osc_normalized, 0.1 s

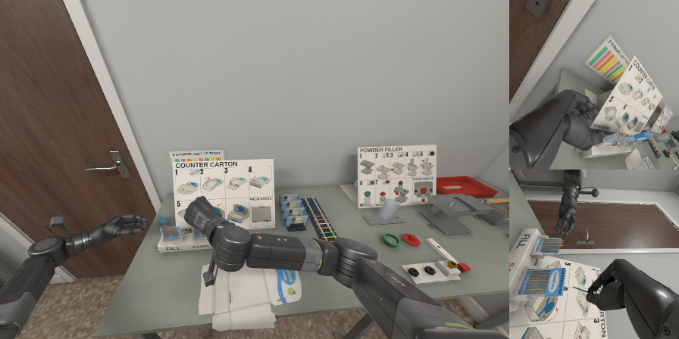R 504 74 1028, 86 -9 -51, 31 88 36, 0, tips 15 39 125, 17 52 126, 7 44 69, -10 41 61, -21 40 55. L 566 318 931, -7 -98 -18, -99 5 14, 30, tips 15 -24 125, 21 -69 126, 4 -69 125, -12 -70 122, -27 -72 109. Base. Camera 90 -14 1438, 83 -15 -54, -18 -98 1

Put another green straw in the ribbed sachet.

[0.016, 0.123, -0.027, -0.090, -0.068, 0.037, 1.00, 0.000, 0.000, 0.000, 0.000, 0.000, 0.000, 0.000, 0.000, 0.000, 0.000, 0.000, 0.000, 0.000, 0.000, 0.000, 0.000, 0.000, 0.000, 0.000, 0.000, 0.000, 0.39, 0.000, 0.000, 0.000, 0.000, 0.000, 0.000, 0.000, 0.000, 0.000, 0.000, 0.000, 0.000, 0.000, 0.000, 0.000, 0.000, 0.000, 0.000]
